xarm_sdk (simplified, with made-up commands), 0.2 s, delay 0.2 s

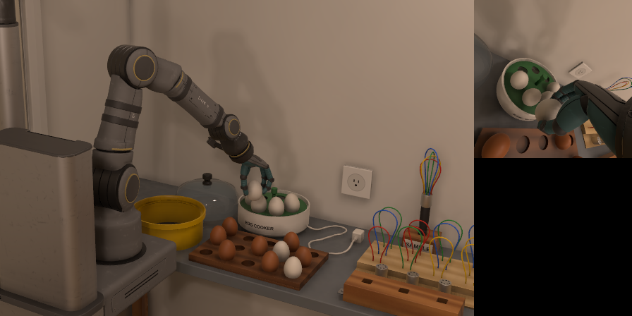R 469 -152 977, -1 1 -100, 85 -53 -1, 36, tips 13 15 104, 17 64 105, 3 62 105. Base. Camera -1160 -934 1701, 84 43 -33, 47 -88 3
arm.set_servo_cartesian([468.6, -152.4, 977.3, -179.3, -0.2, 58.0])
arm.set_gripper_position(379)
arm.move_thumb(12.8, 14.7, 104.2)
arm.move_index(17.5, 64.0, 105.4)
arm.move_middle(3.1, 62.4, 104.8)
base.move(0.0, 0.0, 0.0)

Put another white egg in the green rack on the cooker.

arm.set_servo_cartesian([561.2, -126.4, 995.7, -179.9, 0.1, 42.4])
arm.set_gripper_position(224)
arm.move_thumb(13.6, 25.3, 102.8)
arm.move_index(17.4, 56.8, 104.0)
arm.move_middle(3.4, 59.7, 104.1)
